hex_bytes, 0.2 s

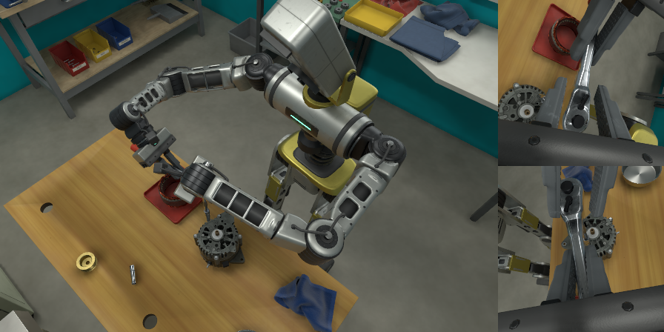R -201 821 558, 59 72 -37, -53 0 -85, 13. L -160 797 522, -25 80 54, 50 -38 78, 34. Base. Camera 1176, 0 82 58, 100 0 0

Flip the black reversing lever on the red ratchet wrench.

800800800800800800FFF7F37F281F800800800B1C800800800
